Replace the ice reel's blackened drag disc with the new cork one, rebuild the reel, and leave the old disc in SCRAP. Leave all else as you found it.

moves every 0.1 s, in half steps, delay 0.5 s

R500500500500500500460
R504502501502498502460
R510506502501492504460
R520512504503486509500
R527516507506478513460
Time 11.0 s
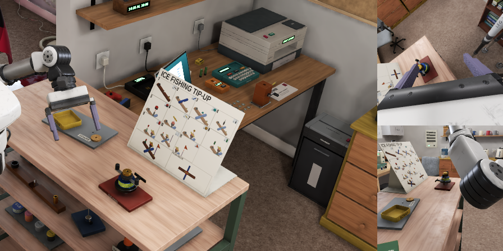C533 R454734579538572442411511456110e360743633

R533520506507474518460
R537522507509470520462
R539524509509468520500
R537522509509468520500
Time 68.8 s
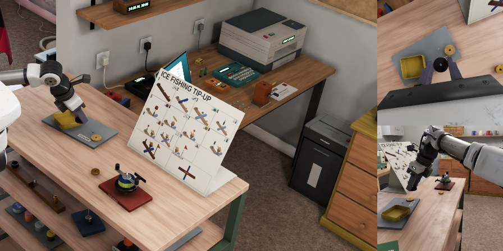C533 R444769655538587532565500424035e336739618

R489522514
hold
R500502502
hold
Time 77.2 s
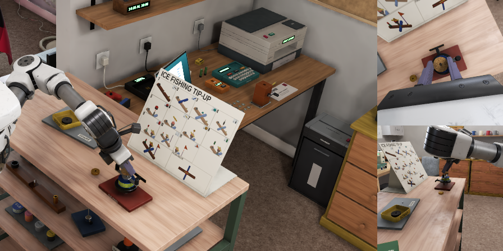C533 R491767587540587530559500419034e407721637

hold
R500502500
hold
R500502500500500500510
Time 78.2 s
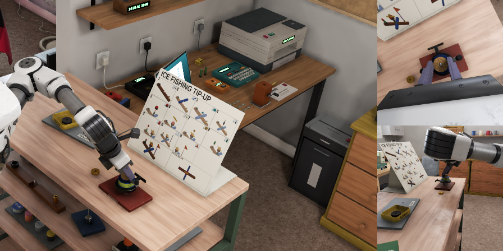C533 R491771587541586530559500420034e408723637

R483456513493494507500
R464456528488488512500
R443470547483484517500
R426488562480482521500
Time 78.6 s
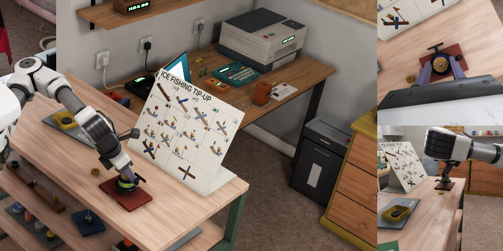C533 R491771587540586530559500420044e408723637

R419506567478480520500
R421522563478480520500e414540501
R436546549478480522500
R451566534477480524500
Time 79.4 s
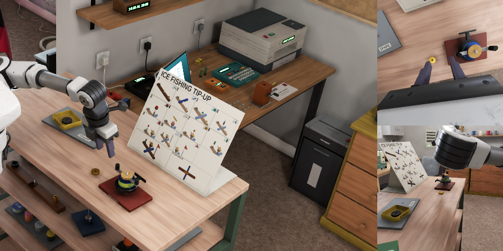C533 R470765604518597515574497433044e385726638

R498522500497498504500
hold
R500500500
hold
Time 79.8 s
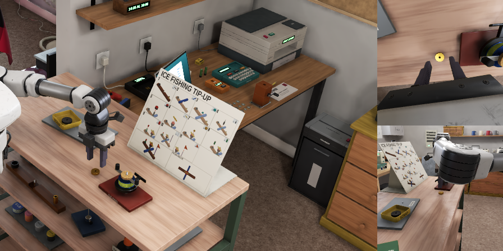C533 R464781608502600502582499442044e379734638

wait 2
R500510500
R502520498
R502524498
R500520500
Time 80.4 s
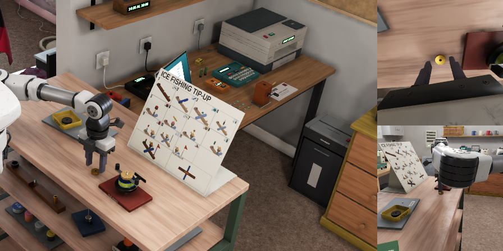C533 R464785608500600500583500444044e380737638

R498512500
R500504500
hold
hold
R500500500500500500476
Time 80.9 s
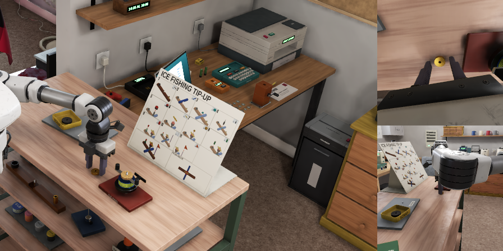C533 R464788607500600500583500444044e380739639

hold
hold
hold
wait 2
R500496500
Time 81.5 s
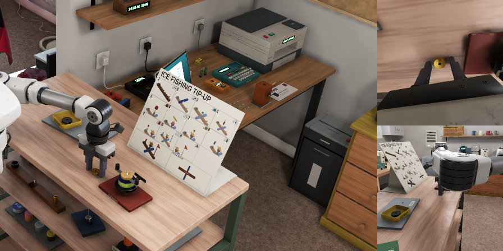C533 R464790607500600500583500444044e380739639

R500484500500498500492
R500464500500496500500e502490500
R502440498500490500500
R507418497500484500500e509436497
R512402492500480500500e516402491
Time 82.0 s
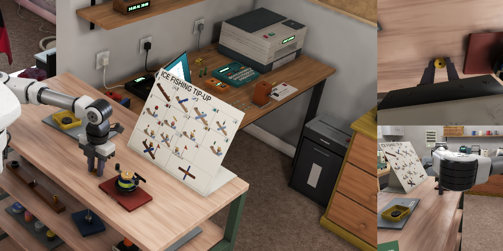C533 R464790607500600500583500444027e380739638

R519396483500478500500e522406490
R536404472500476500500
R552420459500476500500
R569446445500476500500
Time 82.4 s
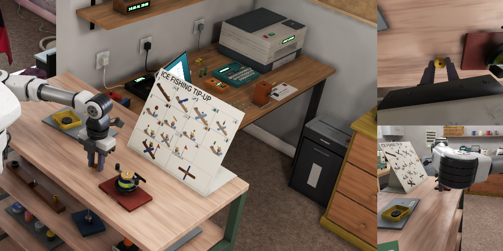C533 R464783607500600500585500447027e380737639

R579472437500478500500
R579492437500480500500e600480486
R569504443500482500500e592500488
R546516462500486500500
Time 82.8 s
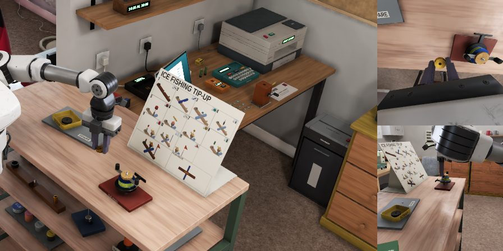C533 R468763604500600500592500460027e386719637

R524522480500490498500
R509516494
hold
hold
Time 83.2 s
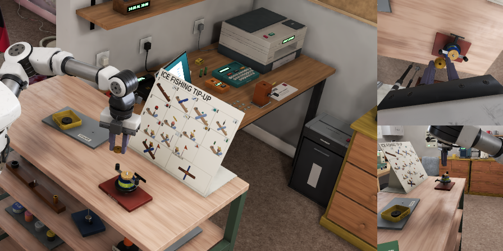C533 R482755593500600500597500474027e405710634

hold
R500514500
R500528500
R500538500
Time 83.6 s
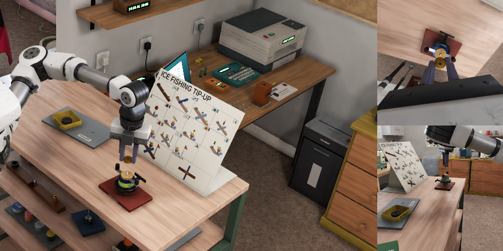C533 R490758586500600500599500483027e413711633

R498538500
R498530500
R500520500
R500512498
R500510500
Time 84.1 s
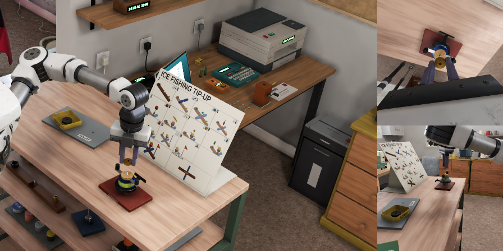C533 R490761586500600500599500483027e414712633

R500510500
R500510500
hold
hold
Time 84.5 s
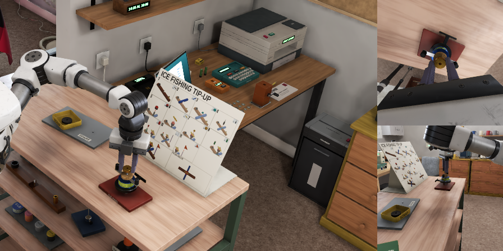C533 R490767586500600500599500483027e414714634

R500504500500526500500
R500504500500556500500
R500504500500584500500e507534507
R500504500500600500500
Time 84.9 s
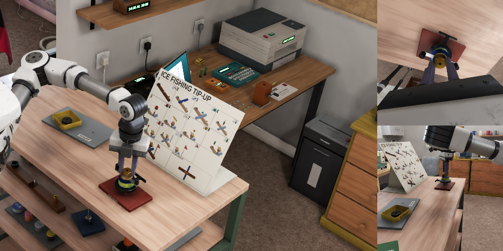C533 R490769586500600500599500483027e414715634

R500504500500610500500
R500504500500612500500
R500504500500612502500
R500504500500612502500e504516503
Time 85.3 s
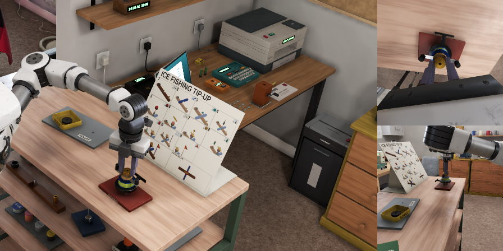C533 R490769586500600500591500459027e414717634

R500504500498612500500e500498498
R500504500498612500500
R500504500500614502500
R500504500500614502500e500498500
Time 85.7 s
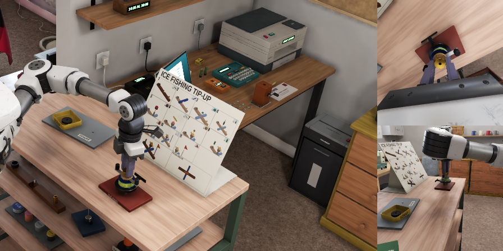C533 R490769586500600500538500407027e415723636

R500504498498612502500
R500504498498612502500
R500504500498612502500e502506500
R500504500498612502500e496488499
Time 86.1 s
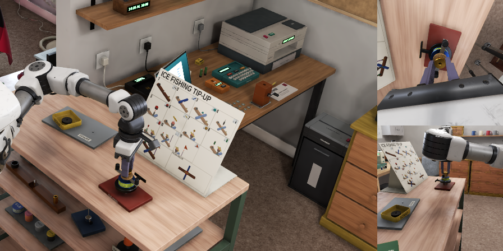C533 R490769586501600500461501408027e416724636

R500504500500612502500
R500504500500612502500e504510501
R500504498500612502500e502496498
R500504498500612502500
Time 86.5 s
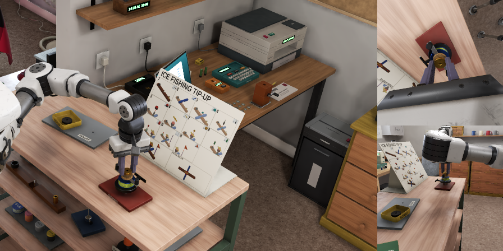C533 R490769586501600501407501463027e416726636

R500504500500612502500
R498504500500614502500e500492498
R498504500500614502500
R500504500500610502500e504502499
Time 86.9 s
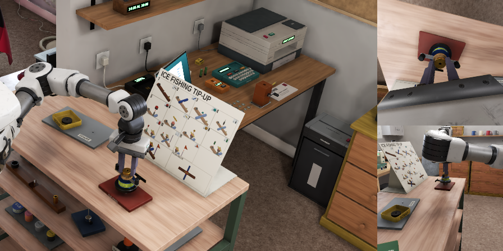C533 R490769586501600500408501539027e416726636

R500502500502594502500
R500502500502574502500
R500502500500542500500
R500502500500516500500
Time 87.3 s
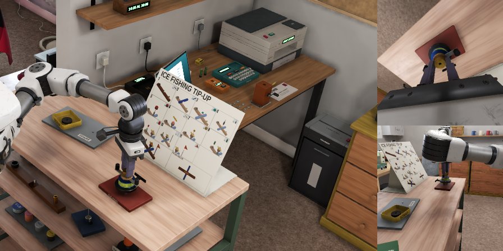C533 R490769586501600500463501593027e416726636

hold
hold
R500502500500500500510
hold
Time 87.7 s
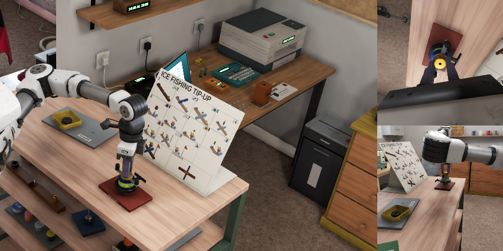C533 R490769586500600500523500597027e417727636

hold
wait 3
R500498500500494500500
R500500500500472500500
R500500500500444500500
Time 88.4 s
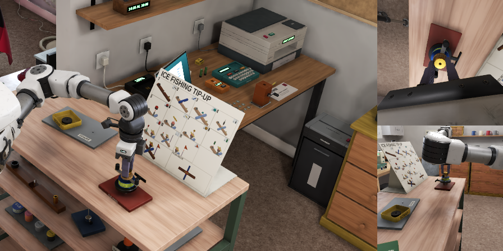C533 R490769586500600500526500597027e417728636

R498500500502414500500
R498500500502394500500
R500500500500384500500
R500500500500382500500
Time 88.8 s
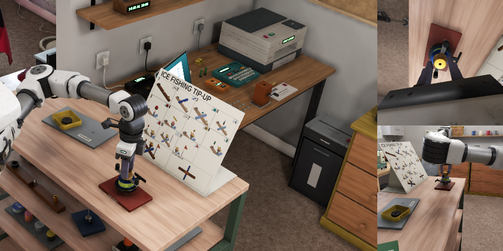C533 R490770586500600500525500597037e417728636

R500500500500382500500
R500500500500382498500
R500500500500382498500
R500500500500384500500
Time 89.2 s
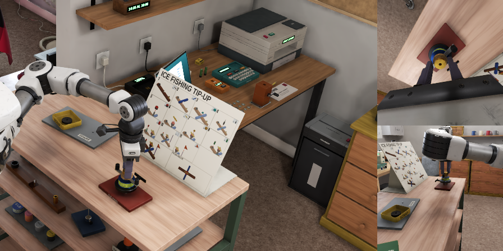C533 R490770586500600501471499596037e416723636

R500498500500384500500
R500500500500382500500e496488497
R500500500500382500500e500496498
R502500500500382500500e502504500
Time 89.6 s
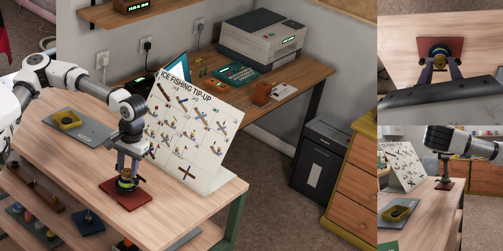C533 R490770586500600500409500542037e414716634

R500500500502382500500e500500500
R500500500502384500500e500496500
R500500500502384500500e502504502
R500500500500382498500
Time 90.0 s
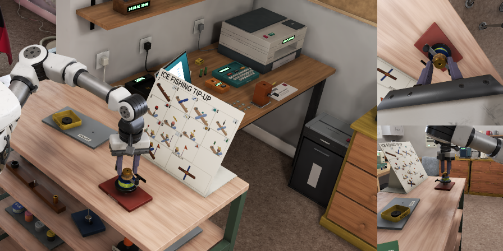C533 R490770586500600500404500471037e413710633

R500500500500382498500e500506502
R500498500500382500500e500500500
R500500500500382500500e502506500
R500502500502382500500e500500500
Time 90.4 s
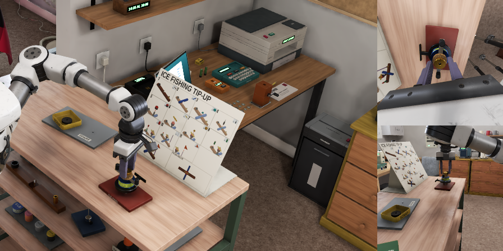C533 R490770586500600500467500406037e413710633

R500500500502384500500e502496498
R500500500500384500500e502502500
R500500500500382500500e498494498
R500500500500384500500
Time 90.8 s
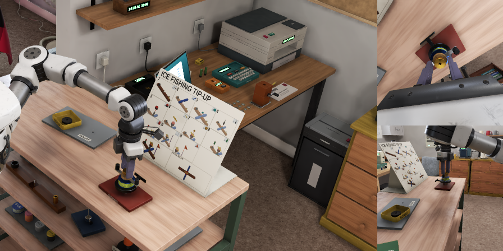C533 R490770586500600500547500412037e413711633

R500500500502400500500e496472491
R500500500500422500500e502506502
R500500500500456500500
R500500500500482500500
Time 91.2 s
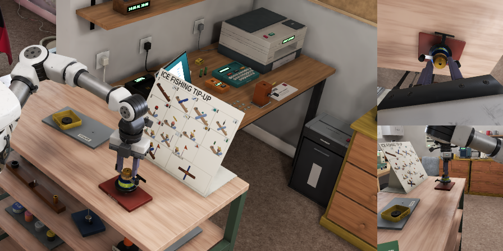C533 R490770586500600500597500476037e413710633

Re502506502
hold
hold
R500500500500502500497
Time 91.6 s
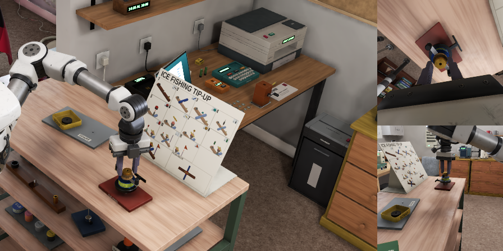C533 R490770586500600500590500545037e413708632

hold
hold
hold
R500500500500500500497
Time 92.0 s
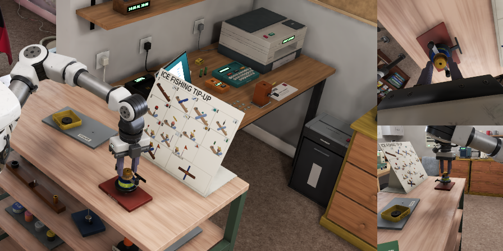C533 R490770586500600500586500552037e413710633

hold
R500500500500500500497
hold
R500500500500500500497
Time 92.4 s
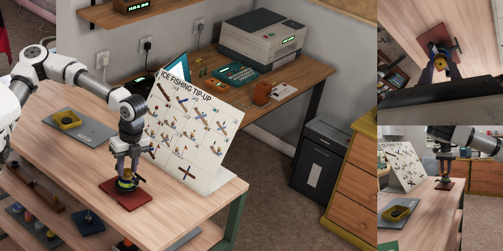C533 R490770586500600500586500551034e413710633

hold
R500500500500504500500
R500500500500528500500
R500500500500556500500
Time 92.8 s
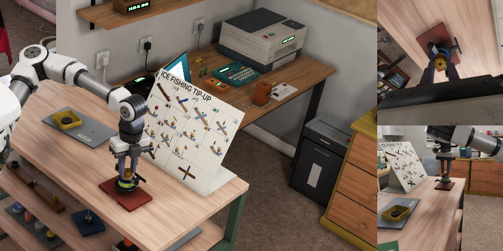C533 R490770586500600500586500551028e413710633

R502500500500586500500
R502500500500606500500
R500500500500614500500
R500500500500616500500e506540509
R500500500498618502500
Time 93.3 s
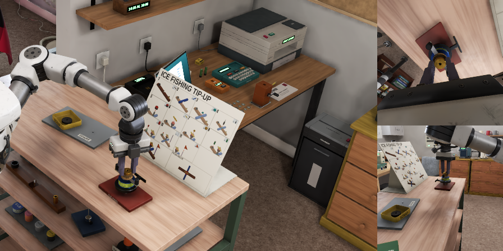C533 R490770586500600500592500540028e413710633

R500500500498618502500
R502500500500618500500
R502500500500618500500
R502500500498618500500e500508502
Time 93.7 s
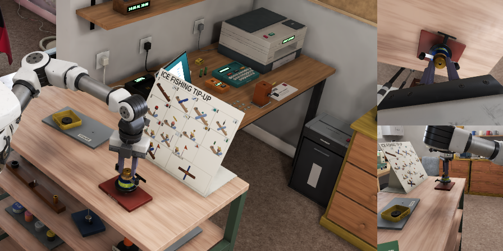C533 R490770586500600501595500468028e414716634

R502500500498616500500
R502500500500616500500
R502500500500618500500e500500500
R502500500498618500500e494484499
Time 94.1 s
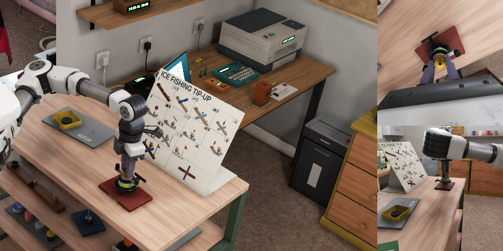C533 R490770586500600501539500408028e416723636

R502500500498618500500
R502500500498618500500e500500500
R502500500500618500500e498494500
R502500500500616500500
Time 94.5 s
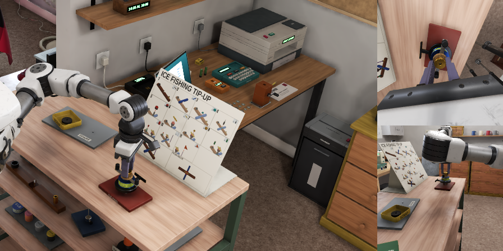C533 R490770586500600501459500409028e417726636

R502500500500616500500e504510501
R502500500498618502500e498492500
R502500500498618500500
R502500500500618500500
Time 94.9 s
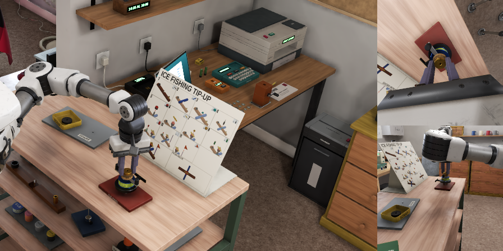C533 R490770586500600500408500460028e416725636

R502500500500618500500e500496500
R502500500500618500500e496486499
R502500500500614500500
R502500500500598500500
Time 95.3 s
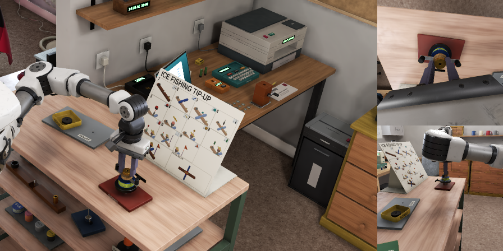C533 R490770586500600500413500550028e416725636

R502500500500578500500
R502500500500546500500
hold
hold
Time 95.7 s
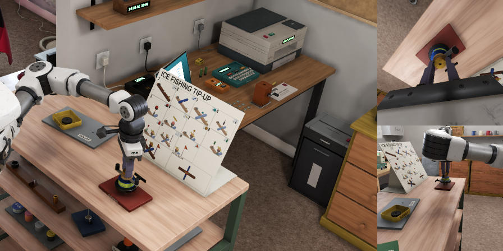C533 R490770586500600500479500598028e416725636

hold
R502500500498498500508
hold
hold
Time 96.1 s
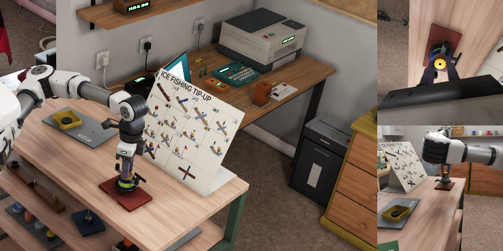C533 R490770586500600501525500597028e417728636

hold
hold
R500500500
R498500500500484500500
R498500500502458500500
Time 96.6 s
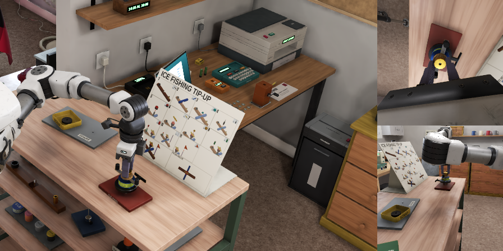C533 R490770586499600500525500597028e417728636

R500500500502428500500
R500500500500404500500
R500500500500388498500
R500500500500384498500
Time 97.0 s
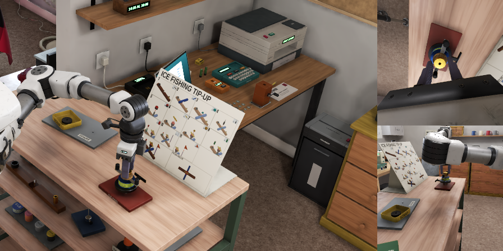C533 R490770586500600500524500597036e417728636

R500500500500382500500
R500500502500382500500
R500500500500382500500
R500500500500384500500
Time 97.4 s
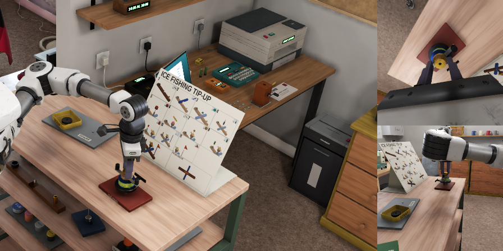C533 R490770586499600500479500598036e416725636

R500500500500384500500
R500498500502382500500
R498500500500382500500e498492498
R500500500500382498500e498500500
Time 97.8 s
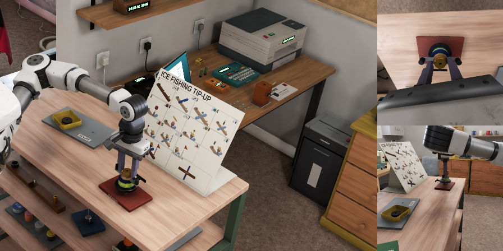C533 R490770586500600500409500541036e414718635

R500502500500382498500e498500500
R500500500502382500500e500498500
R500498500500384500500
R502500500500384500500e502506502
